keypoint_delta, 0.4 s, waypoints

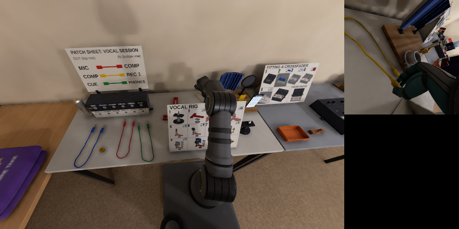R 252 620 555, -15 96 -23, 95 20 25, 10, tips 13 26 104, 18 49 104, 4 48 105. Base. Head -5 52. Camera 699, 0 79 61, 100 0 0

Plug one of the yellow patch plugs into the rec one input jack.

R473402529564493460540488467t500509498i500496499m500495498 B500500500
